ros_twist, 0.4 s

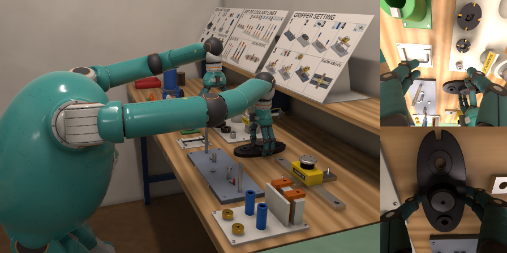R 653 -91 918, 0 0 -100, 0 -100 0, 81, tips 0 -51 146, 12 48 147, -12 48 147. L 550 85 1017, 0 -12 -99, 100 -1 0, 93, tips 0 56 146, 12 -55 147, -12 -55 147. Base. Camera 72 -1077 1417, 29 89 -35, 95 -31 -1

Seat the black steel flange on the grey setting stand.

right_twist: {linear: {x: -0.021, y: -0.001, z: -0.002}, angular: {x: 0.00, y: -0.01, z: -1.01}}
right_gripper: {position: 0.066}
right_thumb: {thumb_x: 0.000, thumb_y: 0.000, thumb_z: 0.000}
right_index: {index_x: 0.000, index_y: 0.000, index_z: 0.000}
right_middle: {middle_x: 0.000, middle_y: 0.000, middle_z: 0.000}
left_twist: {linear: {x: 0.000, y: 0.000, z: 0.000}, angular: {x: 0.00, y: 0.00, z: 0.00}}
left_gripper: {position: 0.094}
left_thumb: {thumb_x: 0.000, thumb_y: 0.000, thumb_z: 0.000}
left_index: {index_x: 0.000, index_y: 0.000, index_z: 0.000}
left_middle: {middle_x: 0.000, middle_y: 0.000, middle_z: 0.000}
cmd_vel: {linear: {x: 0.000, y: 0.000}, angular: {z: 0.000}}
